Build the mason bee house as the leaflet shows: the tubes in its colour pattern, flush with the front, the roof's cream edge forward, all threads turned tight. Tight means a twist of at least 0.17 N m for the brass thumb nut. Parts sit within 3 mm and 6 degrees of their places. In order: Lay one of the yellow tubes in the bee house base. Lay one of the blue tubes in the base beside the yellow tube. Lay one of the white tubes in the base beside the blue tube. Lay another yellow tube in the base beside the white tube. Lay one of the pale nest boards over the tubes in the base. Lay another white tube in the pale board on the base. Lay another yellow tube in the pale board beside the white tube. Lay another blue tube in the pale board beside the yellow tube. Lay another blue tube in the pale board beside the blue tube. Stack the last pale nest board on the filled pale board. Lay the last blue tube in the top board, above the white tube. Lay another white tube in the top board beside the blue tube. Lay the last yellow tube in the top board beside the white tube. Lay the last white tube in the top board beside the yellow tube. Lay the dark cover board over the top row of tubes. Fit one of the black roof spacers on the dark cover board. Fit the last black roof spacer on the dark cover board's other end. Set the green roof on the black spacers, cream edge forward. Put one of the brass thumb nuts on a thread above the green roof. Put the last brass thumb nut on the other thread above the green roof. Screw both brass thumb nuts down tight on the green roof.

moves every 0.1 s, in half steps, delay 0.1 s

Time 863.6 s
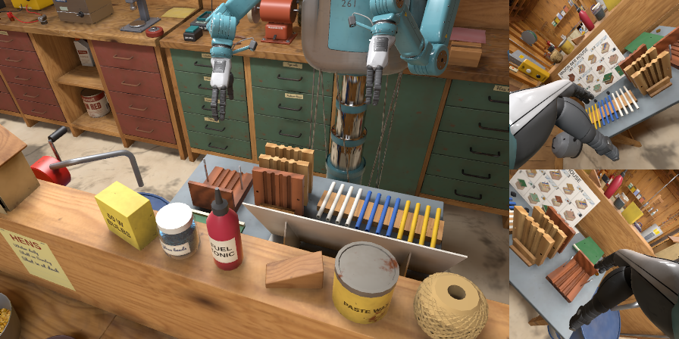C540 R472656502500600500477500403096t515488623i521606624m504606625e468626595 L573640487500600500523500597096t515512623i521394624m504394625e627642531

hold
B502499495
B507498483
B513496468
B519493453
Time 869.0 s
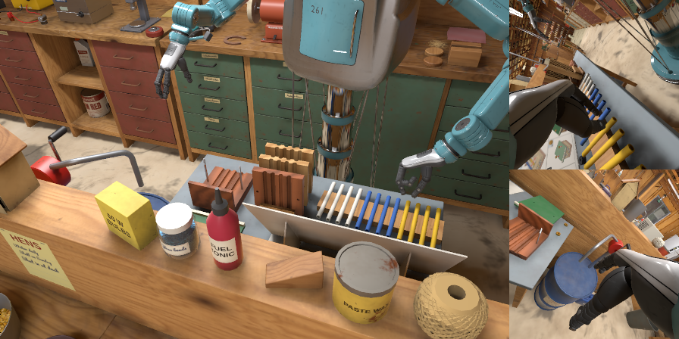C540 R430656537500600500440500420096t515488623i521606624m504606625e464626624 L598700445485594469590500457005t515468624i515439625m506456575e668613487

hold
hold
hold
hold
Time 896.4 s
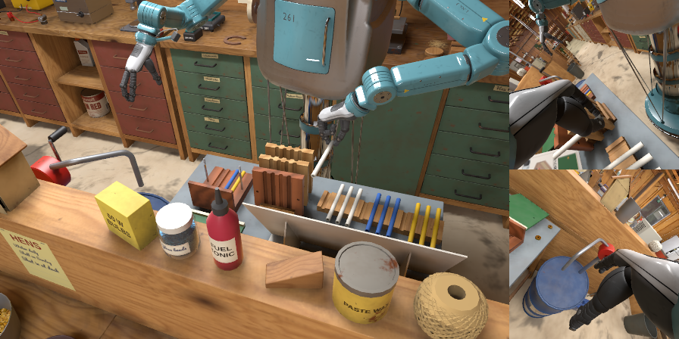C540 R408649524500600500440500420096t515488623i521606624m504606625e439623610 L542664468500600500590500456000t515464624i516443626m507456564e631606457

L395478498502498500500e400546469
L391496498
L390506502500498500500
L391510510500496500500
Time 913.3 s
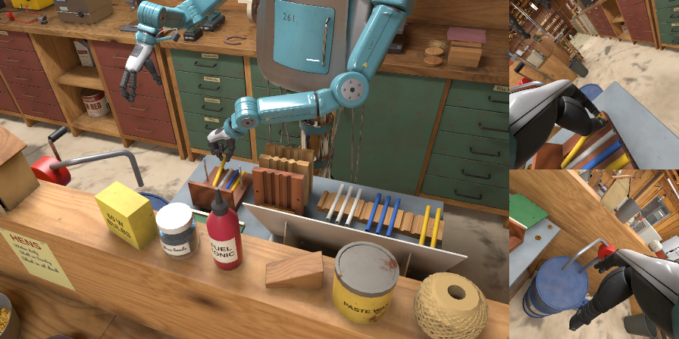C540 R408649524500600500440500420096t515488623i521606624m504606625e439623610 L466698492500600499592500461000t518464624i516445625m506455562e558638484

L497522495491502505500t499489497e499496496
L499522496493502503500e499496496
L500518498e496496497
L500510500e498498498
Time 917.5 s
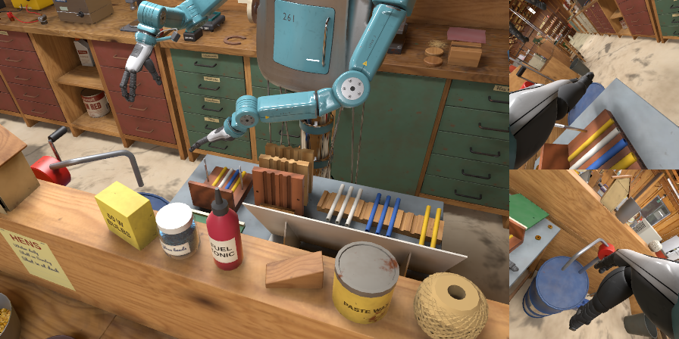C540 R408649524500600500440500420096t515488623i521606624m504606625e439623610 L465697491498600494592500460030t557397575i526358598m505347603e558636481

Rt557554489i503522488m500522494 Lt499499499
Rt554581469i505532477m500536486
Rt518590453i504526479m500533484
Rt486569460i503516486m500522486
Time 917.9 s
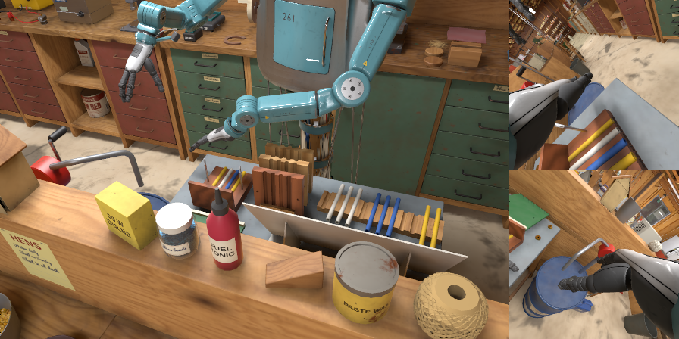C540 R408649524500600500440500420069t578549607i525631610m504635617e439623610 L465697491498600494592500460029t556396574i526357597m505347602e558636481

Rt477539477i501507493m500512489
Rt489513491i501504496m500507492
Rt492505498i500503496
R509504495502494500500i500503496 L509498497
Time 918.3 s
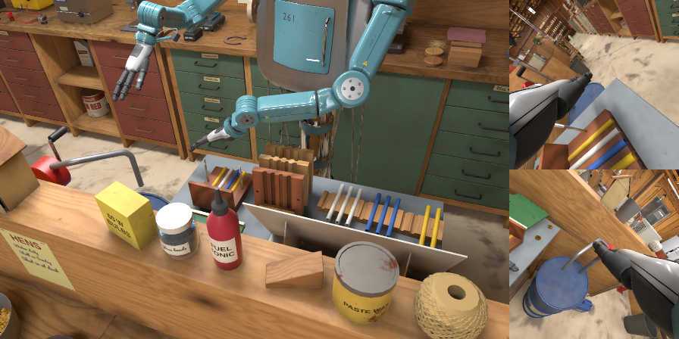C540 R408649524500600500440500420030t560602575i526642600m504652603e439623610 L465697491498600494592500460029t555396574i526357597m505347602e558636481

R522510488506484501500 L525494496503500496500
R536514480510474504500t498501499 L550488492505498493500
R545516475511468504500i501503496 L575482486508498487500
R549518474511464504500i501503496 L592480481509498485500
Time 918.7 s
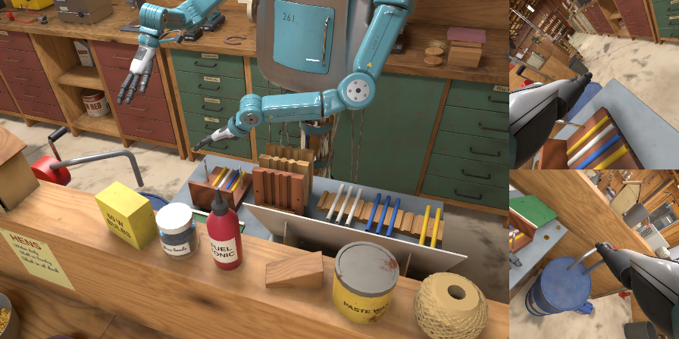C540 R414652521498600505452504413029t555604575i526642599m504653602e439624607 L473695490501600497592498461029t555396574i526357597m505347602e567638476

R549520474512464502500 L600478483511498484500
R547520475512464502500 L604476483511498482500
R547520475511464504500 L605474481511498482500
R549520476511464504500 L605474481511498482500
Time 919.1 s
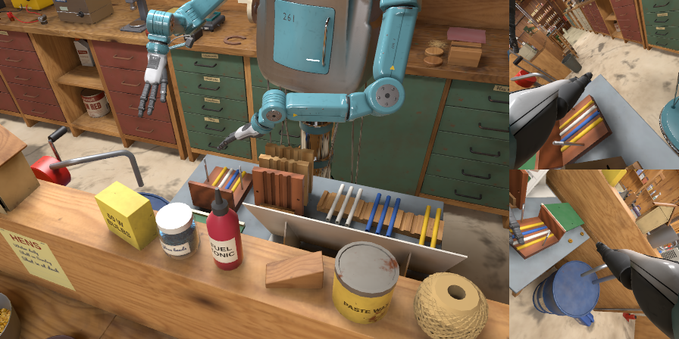C540 R424656516493599513477511403029t555604574i527642599m504653601e438625601 L495690486513599504592490462029t555396574i526357597m505347602e584638469

R549518474512464502500i500502498 L602474483511498482500
R547518475512466502500i500502497 L604474483511498482500
R545520475511466504500 L605474481511498482500
R547520475511464504500 L603472481511498482500
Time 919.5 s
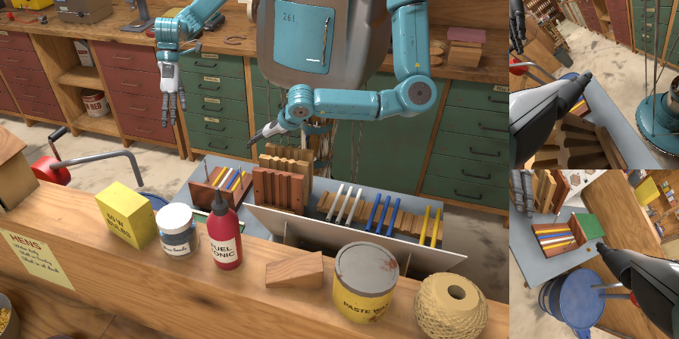C540 R434660510486597519502520402030t555604574i527644597m504653601e438627593 L518684483524596511591482462029t555396574i526357597m505347602e600633464

R546518477513464504500i500499500 L601470481512498480500
R544518477513464504500i500499501 L599466476514496478500
R545518475512464502500 L594460469514496476500
R545518475512464502500 L586452460517496472500
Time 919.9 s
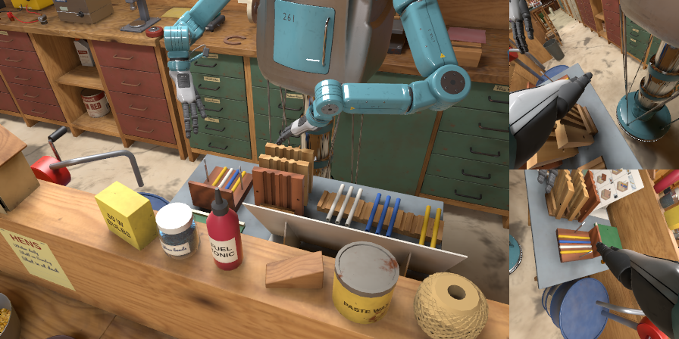C540 R443664506477594524527530408029t555604574i527643597m504653601e439628583 L540677478537591520588472462029t555396574i526357597m505347602e615625460

R544518477511466504500 L573444452519496469500
R542518477511466504500 L554440444522496467500
R542520477512464502500 L537438439522496467500
R542518477512464502500 L525440437520496467500
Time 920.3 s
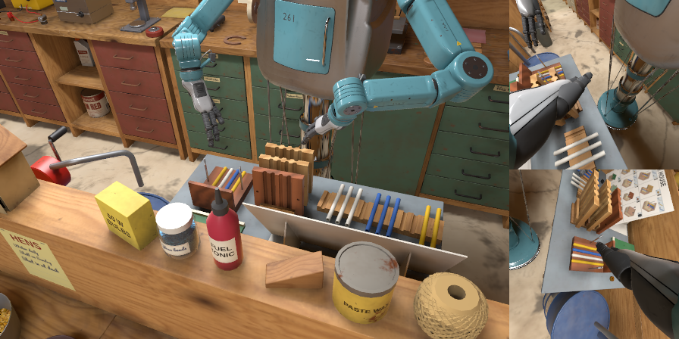C540 R453668501468592525549538422029t555604574i527643597m504653601e441629573 L555664469555577533582459460029t555396574i526357597m505347602e616617455

R542518477511464504500 L519450436520496467500e455468466
R542518477511464504500 L514480442519496469500e453466468
R542518477511464504500 L509522447517496472500e449478475
R543516475511466504500 L506558463512498480500e452494486
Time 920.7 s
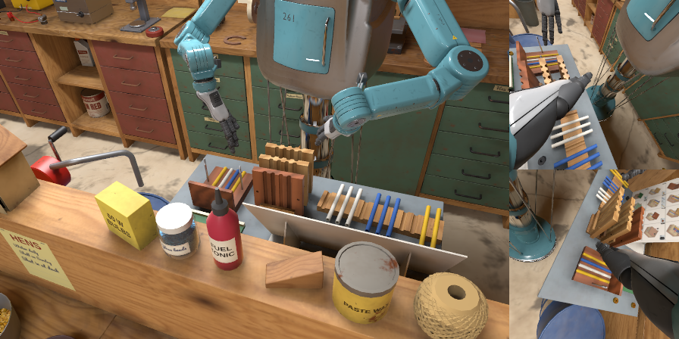C540 R461672495459588523567546442029t555604574i527643597m504653601e445629562 L559657456569557545572447455029t555396574i526357597m505347602e606612449

R541516474514466502500 L503582480504498489500e460512499
R538516478512466502500 L501580492
R534514481510470504500 L502562498
R525510486506480503500 L500536500
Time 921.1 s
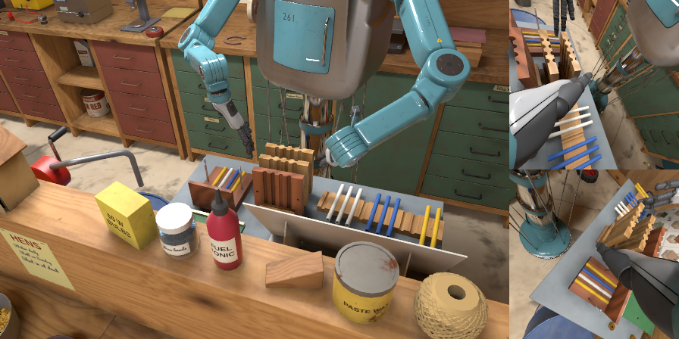C540 R469675490452585520578552465029t555604574i527643597m504653601e451628552 L560672452572549548569444454029t555396574i526357597m505347602e599615450

R512504492502490500500 L500516502
hold
hold
hold
